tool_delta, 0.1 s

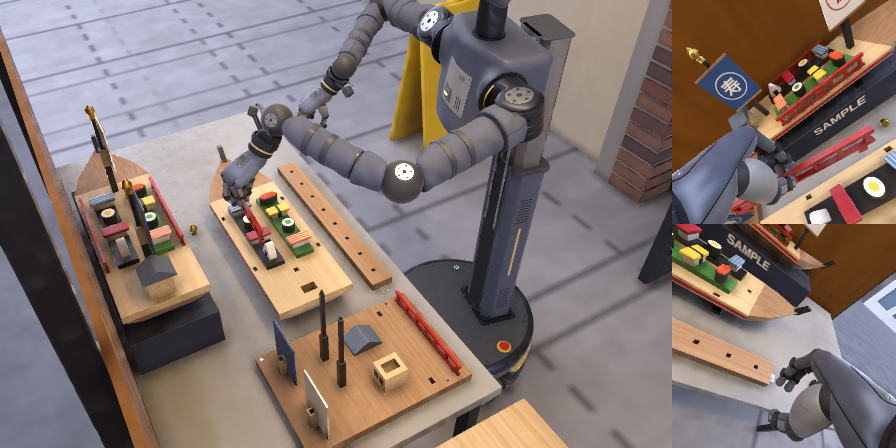R -84 1092 1639, 0 100 0, -96 0 -28, 30, tips 15 24 124, 24 69 125, 6 70 125, -10 40 66, -21 39 60. L -240 964 1162, 0 100 0, 88 0 48, 3, tips 14 -37 125, 24 -55 126, 6 -56 125, -10 -42 56, -22 -42 51. Base. Camera 1205, -1 67 74, 100 1 0

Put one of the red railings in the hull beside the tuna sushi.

R500500500500500500501t500500500i500500500m500500500r499500500l500500501 L530495526501500500497t502485495i499508497m500506497r500501500l500500500 B500500500
